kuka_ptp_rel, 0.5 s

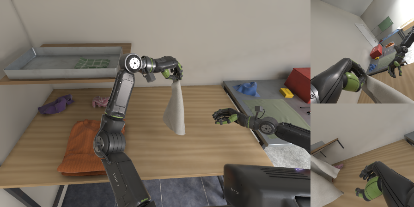R joints 107 64 -110 109 106 -13 64, 535 -132 168, 6 91 -41, 100 -7 -1, 33, tips 15 23 125, 21 70 125, 4 71 125, -12 71 121, -27 73 109. L joints 99 29 -42 66 106 -77 -23, 557 96 403, 22 -51 -83, -32 77 -55, 0, tips 15 -48 120, 23 -58 125, 4 -57 125, -12 -52 122, -28 -54 110. Torso joints 274. Base. Camera -46 231 777, 76 -6 -65, -6 -100 1

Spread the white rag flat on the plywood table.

R: PTP_REL {A1 -16.54, A2 -3.42, A3 19.78, A4 -10.75, A5 22.51, A6 -13.74, A7 -30.04}
R: GRIP(32.7)
L: PTP_REL {A1 0.43, A2 -3.80, A3 3.23, A4 -8.48, A5 8.60, A6 -12.50, A7 -11.38}
L: GRIP(0.3)
